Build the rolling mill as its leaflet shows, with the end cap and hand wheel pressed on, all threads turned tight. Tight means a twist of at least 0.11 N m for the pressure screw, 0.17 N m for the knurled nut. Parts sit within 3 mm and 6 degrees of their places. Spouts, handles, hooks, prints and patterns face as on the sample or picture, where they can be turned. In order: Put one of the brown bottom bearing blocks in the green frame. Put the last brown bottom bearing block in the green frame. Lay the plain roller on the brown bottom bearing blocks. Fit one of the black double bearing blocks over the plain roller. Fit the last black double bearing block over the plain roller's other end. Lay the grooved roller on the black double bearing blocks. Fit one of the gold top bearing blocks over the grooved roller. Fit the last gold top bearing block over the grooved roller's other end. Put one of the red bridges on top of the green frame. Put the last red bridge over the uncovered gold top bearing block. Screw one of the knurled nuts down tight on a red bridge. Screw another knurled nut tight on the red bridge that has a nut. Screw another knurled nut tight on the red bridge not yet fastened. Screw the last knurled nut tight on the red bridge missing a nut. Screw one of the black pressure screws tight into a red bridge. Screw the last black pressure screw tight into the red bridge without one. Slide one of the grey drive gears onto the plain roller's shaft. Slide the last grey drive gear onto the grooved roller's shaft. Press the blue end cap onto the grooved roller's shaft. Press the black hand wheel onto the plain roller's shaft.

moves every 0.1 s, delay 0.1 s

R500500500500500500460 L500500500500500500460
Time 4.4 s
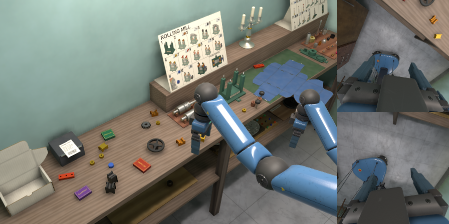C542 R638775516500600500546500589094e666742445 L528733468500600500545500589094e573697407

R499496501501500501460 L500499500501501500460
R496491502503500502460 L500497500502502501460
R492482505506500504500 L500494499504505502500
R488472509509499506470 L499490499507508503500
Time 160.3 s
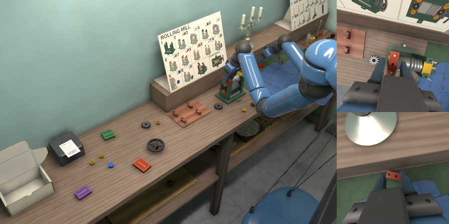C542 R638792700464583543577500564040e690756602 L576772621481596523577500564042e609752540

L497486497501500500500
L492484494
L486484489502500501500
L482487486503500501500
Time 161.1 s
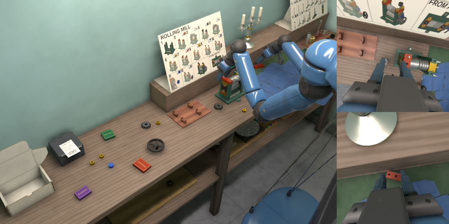C542 R638792700464583543577500564040e690756602 L565763613480594528577498564042e605753536

L497500498
hold
hold
R499504501501500500460
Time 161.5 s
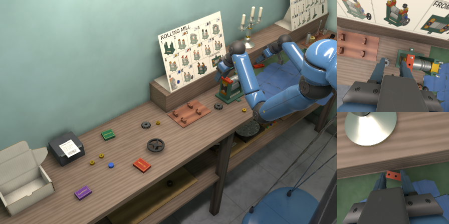C542 R638792700464583543577500564040e690756602 L564763612479593529577498564042e604754535

R498510502
R497515503
R497516504
R498513503
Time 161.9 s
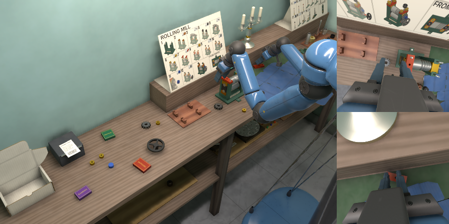C542 R637797701464582544577500564013e690756602 L564763612479593529577498564042e604754535

R499509500
R498504497
R496503493
R493503490499500500500
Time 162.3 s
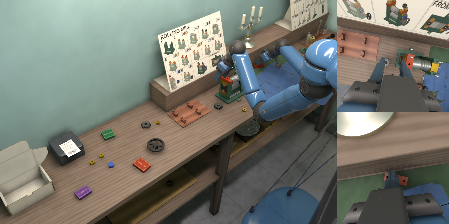C542 R636800701464582544577499564000e689755602 L564763612479593529577498564042e604754535

R492503487
R491503486
R491503486
R490503485
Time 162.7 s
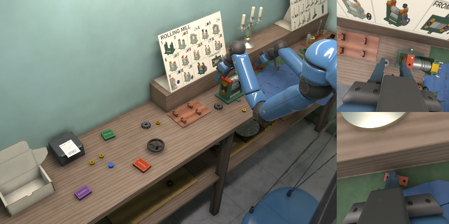C542 R633800696464582544577500564000e689757599 L564763612479593529577498564042e604754535

R491503485
R491503486
R490503486
R490503486
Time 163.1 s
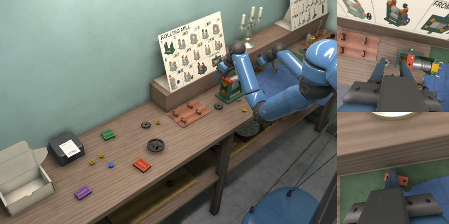C542 R629800690464582544577500564000e688759595 L564763612479593529577498564042e604754535

R491503486
R491503486
R491504486
R493504488
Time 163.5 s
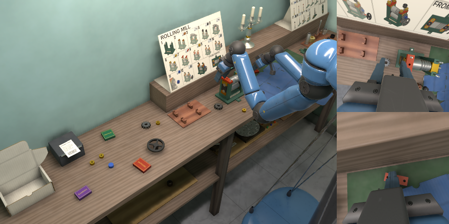C542 R625800685464582544577500564000e688760592 L564763612479593529577498564042e604754535

R495504491
hold
hold
hold
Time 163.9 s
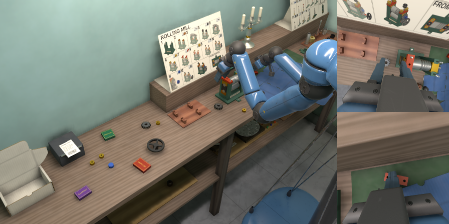C542 R623800682464582544577500564000e688761590 L564763612479593529577498564042e604754535

R500501498499500500540
R501497498499500500540
R502490497499499499540
R503483496499497498540
R504483496499494497528
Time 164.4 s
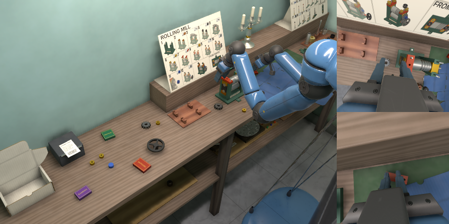C542 R624797681464583543576500565025e688761590 L564764612479593529577498564042e604754535

R504486497499490496500
R502492499499487494500
R502498500499485493500
R502501500498484493500
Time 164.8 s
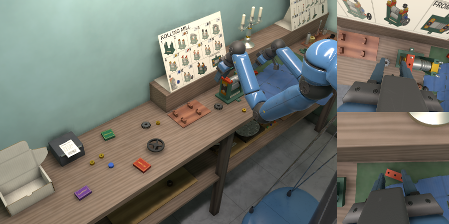C542 R625792680464586536564495577046e687760592 L564763612479593529577498564042e604754535

R501501501498483493500
R501501500498483494500
R501500500498483494500
R501500501498483495500
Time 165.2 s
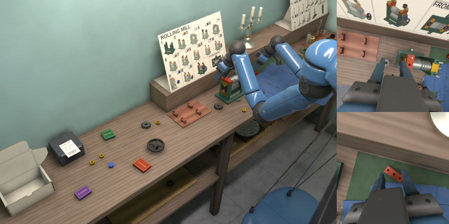C542 R626793680465591524541492591046e685757598 L564763612479593529577498564042e604754535

R502500501498483495500
R502500500498483495500
R501500500498483496500
R501500500498483497500
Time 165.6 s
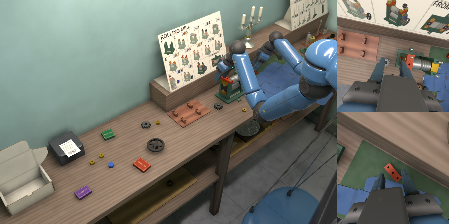C542 R626793681467594512515493599046e683753604 L564763612479593529577498564042e604754535

R502500501498483497500
R502500501497483498500
R501500500497483498500
R501500500498484499500
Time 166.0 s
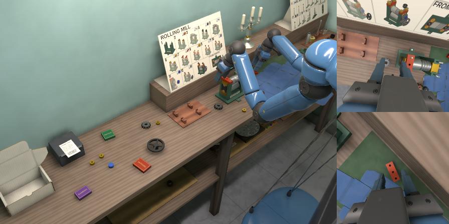C542 R627793681469595499488497599046e681748610 L564763612479593529577498564042e604754535

R501500500498487499500
R501500500498491499500
R501499500499494500500
R501499500500497500500
